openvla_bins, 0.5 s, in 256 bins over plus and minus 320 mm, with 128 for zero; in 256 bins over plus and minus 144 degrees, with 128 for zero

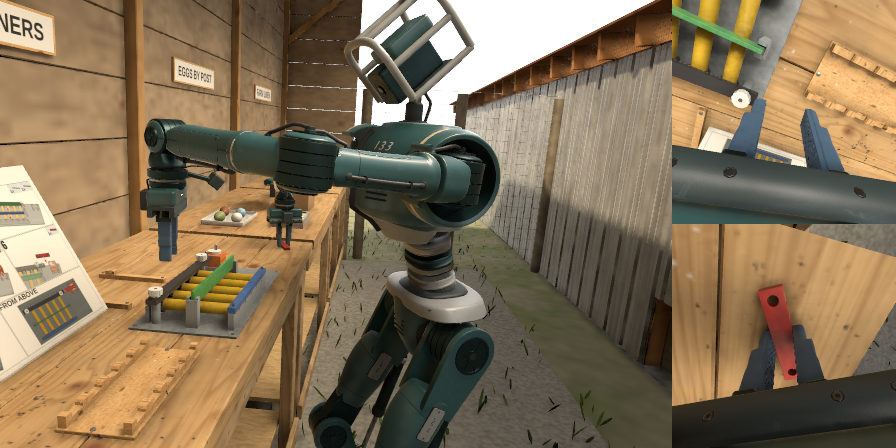R -177 65 1663, -6 98 20, 93 -2 37, 19. L -309 50 908, -6 98 20, 10 21 -97, 36. Base. Camera 421, 6 -98 -20

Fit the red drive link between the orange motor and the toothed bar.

129 107 123 128 128 128 1 128 128 128 128 128 128 84 128 128 128
